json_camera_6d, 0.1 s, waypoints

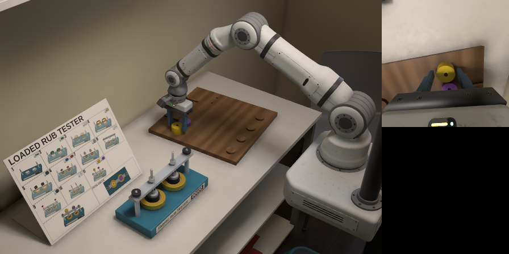R -52 -7 1981, -1 81 59, -80 -36 47, 57. Base. Camera 1203, 1 -81 -58
{"arm": {"position": [-0.052, -0.007, 1.981], "rotation": [-0.595, 0.469, -0.653, -0.804, -0.358, 0.475], "gripper": 0.057}, "base": [0.000, 0.000, 0.000]}

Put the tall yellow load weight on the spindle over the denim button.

{"arm": {"position": [-0.053, -0.002, 1.985], "rotation": [-0.595, 0.466, -0.655, -0.804, -0.355, 0.478], "gripper": 0.057}, "base": [0.001, 0.000, 0.000]}
